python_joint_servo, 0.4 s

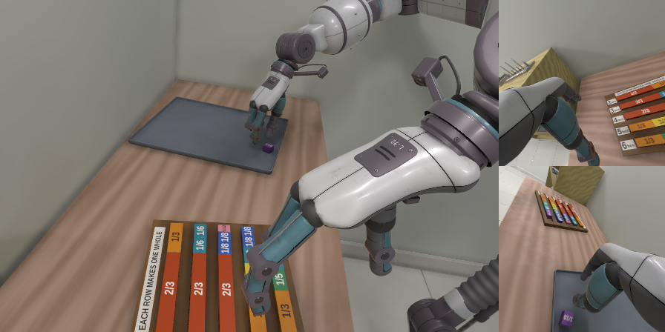R joints 105 88 -103 115 94 -33 -23, 567 -431 77, 2 1 -100, 75 66 2, 20, tips 21 30 153, 22 86 154, 8 54 93. L joints 82 57 -51 128 48 -96 66, 650 233 262, 0 -1 -100, -98 -18 0, 119, tips 22 14 152, 30 -130 154, 6 -130 154. Torso joints 469. Base. Camera 799 489 543, -19 -84 -51, -98 15 13
right.servo_j([1.826, 1.540, -1.800, 2.000, 1.646, -0.580, -0.398])
right.gripper.move(0.020)
right.move_thumb(0.021, 0.030, 0.153)
right.move_index(0.022, 0.086, 0.154)
right.move_middle(0.008, 0.054, 0.093)
left.servo_j([1.440, 0.990, -0.891, 2.233, 0.836, -1.678, 1.160])
left.gripper.move(0.119)
left.move_thumb(0.022, 0.014, 0.152)
left.move_index(0.030, -0.130, 0.154)
left.move_middle(0.006, -0.130, 0.154)
torso.move(0.469)
base.move(0.000, 0.000, 0.000)

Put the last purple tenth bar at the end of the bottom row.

right.servo_j([1.782, 1.597, -1.803, 1.944, 1.878, -0.613, -0.754])
right.move_middle(0.008, 0.055, 0.092)
